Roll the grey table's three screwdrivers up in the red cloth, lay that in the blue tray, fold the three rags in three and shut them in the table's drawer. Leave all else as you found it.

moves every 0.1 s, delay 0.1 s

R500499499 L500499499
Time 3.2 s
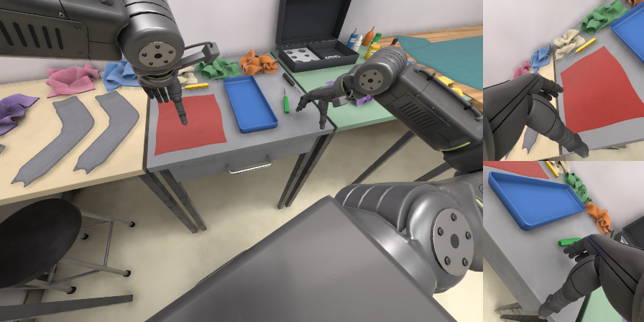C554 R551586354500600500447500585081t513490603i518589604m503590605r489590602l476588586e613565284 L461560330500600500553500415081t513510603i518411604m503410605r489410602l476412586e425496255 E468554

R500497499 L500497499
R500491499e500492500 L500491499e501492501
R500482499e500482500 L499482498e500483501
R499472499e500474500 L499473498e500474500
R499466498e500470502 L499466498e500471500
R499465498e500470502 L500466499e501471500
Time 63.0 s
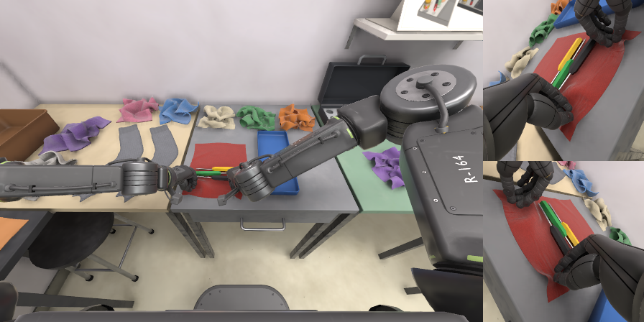C549 R493618324499600502461498592000t513534604i518545606m503543605r489544602l477545592e568536308 L457618325501600502458503409000t513466604i517454605m503456605r489457603l476455592e382548275 E500549

Rt500505500i500494499m500495500r500495500 Lt500496500i500505500m500505500
Rt500507499i500496499m500499500 Lt500494500i500506499
Rt502521491i499489496m501495497
Rt505536479i497480490m501491494 Lt501488495i499507497m500504498
Rt507544469i496474485m502486492 Lt504469485i498517492m501509495
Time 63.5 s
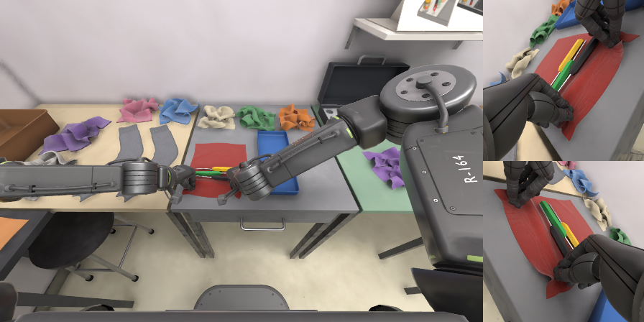C549 R493619324499600502461498592000t512539605i519543606m504540605r489539602l477540591e567536308 L457618325502600503458503409000t513465606i518458606m503460606r489462603l477461591e381548275 E500549

Rt507540472 Lt507456472i497524487m502513493
Lt509456470i497525485m502512492
Rt507533475 Lt509459471
Rt508526480m501495497 Lt508463473i496524486m502511493
Rt508524481 Lt508466474
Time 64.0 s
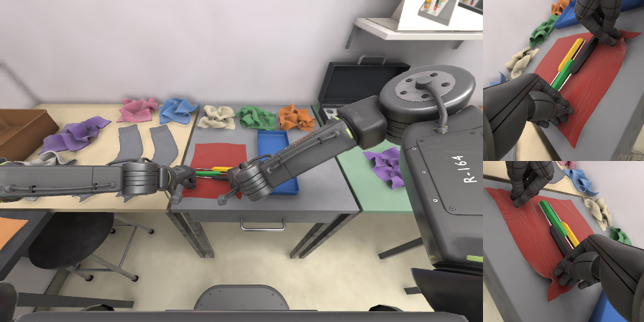C549 R493619324499600502461498592000t511555598i518539604m504532601r489539602l477540591e568536308 L457619325502600503458503409000t511452601i518460605m504467602r489462603l477461591e381548275 E500549

Lt509471477m501506497
hold
hold
Lm501506496
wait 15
R500496500 L501497499
R500493500 L501494500
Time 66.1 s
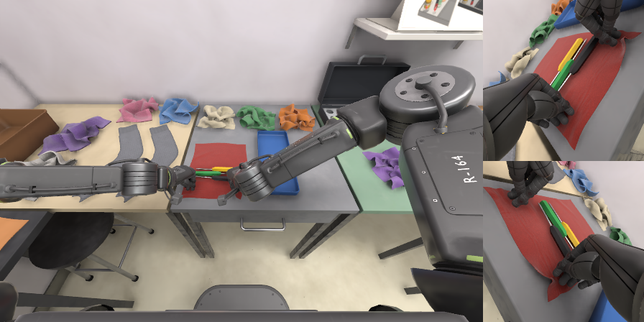C549 R493619324499600502461498592000t511555598i518538604m504532602r489539602l477540591e568536308 L457619325502600503458503409000t511447599i518461604m504468602r489462603l477461591e381548275 E500549

R500491500 L501491500
R501490500 L501489501
R501490501 L501489501
R501491501 L501489501
R501494501t502484507i500504502m499509504r500503500l500502501 L501492500t502516505i500497501m499490503r500496500l500496500
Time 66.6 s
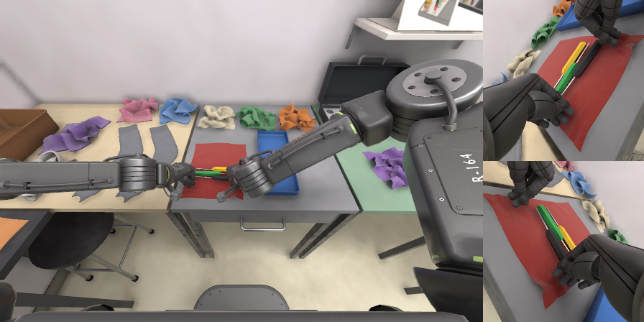C549 R493615324499600502461498592000t511555598i518538604m504532602r489539602l477540591e568534308 L458615325502600502458503409000t511447599i518462604m504468602r489462603l477461591e381547275 E500549

R501496500t502481505i500505502m499509503r500504500l500504500 Lt501517504i500496501
Rt501482504m499509503r500503500l500504500 Lt501516505i500497501
Rt501485504 Lt501510504i500500499m499492503
Rt500490504i500498499m498508503 Lt500509504m498492503
Rt500490505 Lt500509504i501499499m498491503
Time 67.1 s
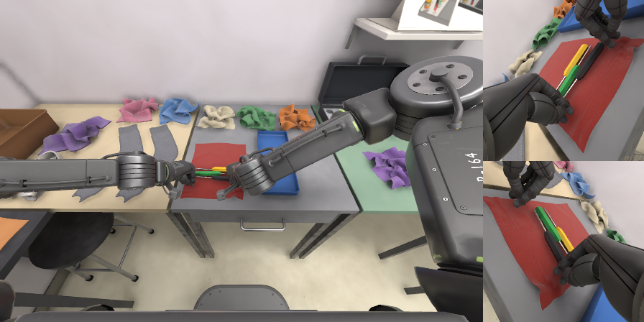C549 R493614324499600502461498592000t511549598i518542605m504533600r489542602l477544591e569533307 L458614325502600502458503409000t511451599i518460604m504467600r489458603l477457591e381546274 E500549

Ri501500499 Lt500509505
R501499499500498500500t500489505i502502499m497509503r500501500 L500498498500502500500t500510505i501498500r500499500l500499500
R500496497500493500500t499485506i502506500m497511504r500503500l500503500 L500496497500507500500t499514505i502494501m498490504r500497500l500497501
R500494496500488500500t499481507i501510501m497512504r500505500l500505500 L500494495500512501500t499518505i502492502m498489504r500495500l499495501
R500492495500485500500t498476506i502515502m499513503r500509500l501507500e509490495 L500493494500515501500t498524505i502486502m498483504r500490500l500491500
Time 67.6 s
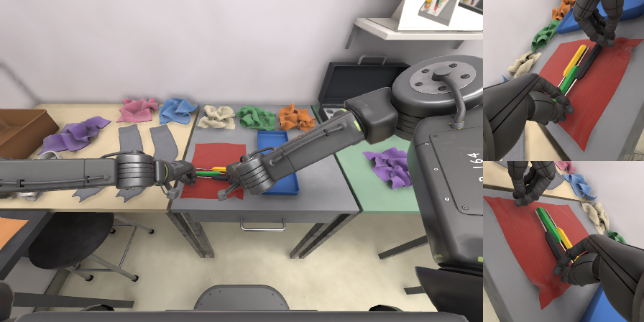C549 R493614324499600502457498590000t512547600i519540603m503538601r489544602l477545591e569532307 L457613325502600502454503411000t512452601i519460603m503462600r489456602l477455592e381546274 E500549

R501492495500484500500t498480505i502510502m499511502r500505500l500505500e509489494 L500492494500516500500t497520504i502491502m499488503r500495500l500495500
R501492495500483500500t498477504i502513502m500513502r500509500l500507500e509488494 L500492494500516500500t497524504i502487502m499487503r500495500l501494500
R500493495500486500500t499488500i500508500m500510501r500505500l500508500 L500492495500514500500t499514501i501492501m500492501r500494500l500493500e497499493
R500495497500491500500t501494500i499505500m501506501r500505500l500506500 Lt501508500i500494500
Ri498502500 L501497497500505500500i499497500m501497500
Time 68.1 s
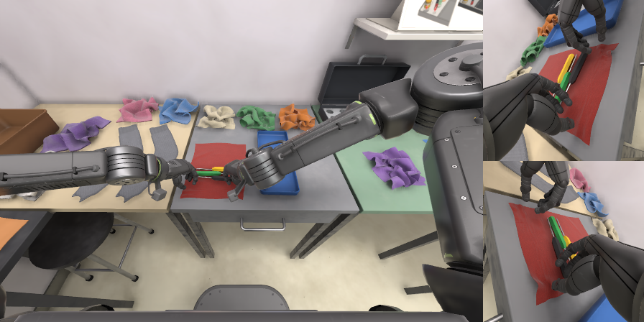C549 R493611323499600502439498579021t509523605i521556605m502555604r489554602l477556592e572528305 L457610323501600502437502423019t509477605i522445605m502445604r489447602l477445592e379544270 E500549

Lt502501500i498499500m501499500
Rt501500499i498499500 L501499499t501500500i498500500
Rt501501499 Lt501499500i498501500
Lt501499500i498501500m500500501
hold
Rt501501500i499499501m501499501 Lt501502500i498496501m501503499
Lt501512502i498486503m501513490r501509494l501504499
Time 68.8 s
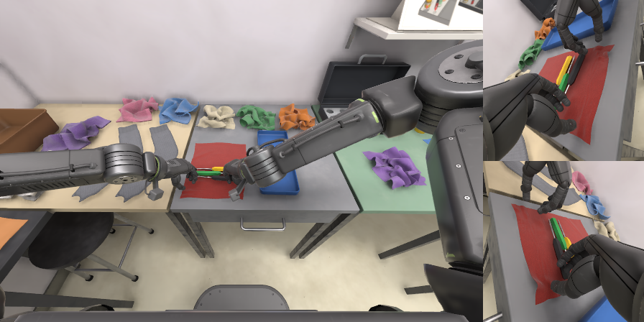C549 R493610323499600502437498578021t511522604i518556605m503556605r489556602l477557591e573527304 L457610323502600502434502425021t512478605i518444605m503444605r489444603l477442592e379544269 E500549

Lt500524501i496475501m502518476r502520481l504516491
Lt501529499i496472498m502516465r502523463l506526476
Lt500522497m501507471r502513462l505521463
Li498490497m501502481r501503475l502510471
Ll500500484
